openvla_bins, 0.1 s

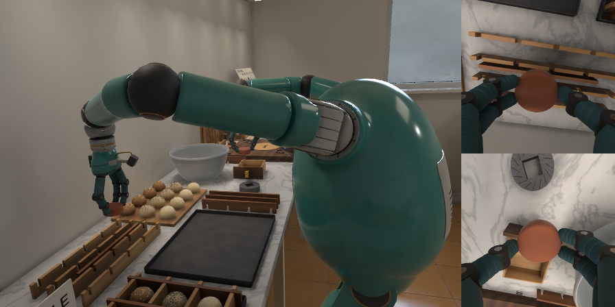R 56 -24 1347, 7 95 32, -100 7 -2, 43, tips 0 -30 145, 12 30 147, -12 30 147. L -302 131 857, 6 97 25, -18 26 -95, 43, tips 0 30 145, 12 -29 146, -12 -31 146. Base. Camera 1327, -6 -96 -26

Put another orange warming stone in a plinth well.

128 128 128 128 128 128 58 128 128 128 128 128 128 128 128 128 128 128 128 128 128 128 57 128 128 128 128 128 128 128 128 128 125 119 129
